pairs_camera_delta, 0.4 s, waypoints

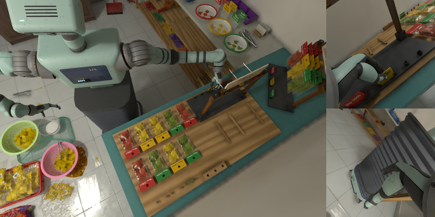R -735 20 1061, -4 42 91, 77 -56 30, 81, tips 13 -10 103, 18 89 104, 3 90 105. L 326 -139 1075, -25 53 81, -43 -81 40, 0, tips 13 -33 105, 18 -46 105, 3 -45 106. Base. Camera 1749, 4 -41 -91

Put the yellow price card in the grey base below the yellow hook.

R: position x=+0 y=+0 z=+0 rotation rx=+0.1 ry=+0.0 rz=+0.0 | L: position x=+1 y=-5 z=-11 grip=+11 thumb thumb_x=+0 thumb_y=+7 thumb_z=+0 index index_x=+0 index_y=-7 index_z=+0 middle middle_x=+0 middle_y=-8 middle_z=+0 | base forward=+0 left=+0 turn_left=+0.0
